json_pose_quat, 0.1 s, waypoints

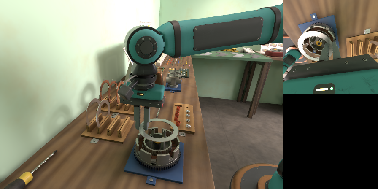R 675 359 101, 0 0 -100, 99 13 0, 12. Camera 532 744 371, 32 -86 -39, -93 -36 1
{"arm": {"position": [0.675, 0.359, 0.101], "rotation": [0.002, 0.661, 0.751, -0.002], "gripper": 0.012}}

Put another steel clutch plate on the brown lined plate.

{"arm": {"position": [0.675, 0.360, 0.077], "rotation": [0.001, 0.660, 0.752, 0.000], "gripper": 0.000}}
